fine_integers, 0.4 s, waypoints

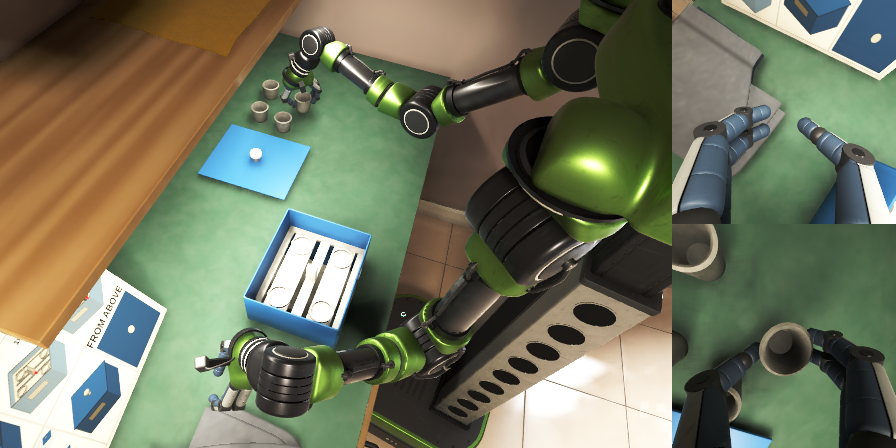R 715 -333 53, 3 -33 -94, -65 -72 24, 43, tips 0 -30 145, 12 31 147, -12 29 146. L 398 497 141, 36 31 -88, 64 -77 -1, 30, tips 0 24 145, 12 -23 147, -12 -23 146. Base. Camera 183 618 934, 21 -54 -81, -88 -47 9
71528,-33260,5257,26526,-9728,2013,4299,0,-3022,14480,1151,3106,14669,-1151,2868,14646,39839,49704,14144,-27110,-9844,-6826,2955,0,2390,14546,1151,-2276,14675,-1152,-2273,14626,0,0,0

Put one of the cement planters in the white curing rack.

71317,-32979,8068,26522,-9726,2003,2872,0,-1486,14048,1151,1628,14367,-1152,1586,14360,39820,49700,14148,-27109,-9843,-6827,2933,0,2348,14544,1151,-2277,14669,-1151,-2198,14615,-9,6,-1
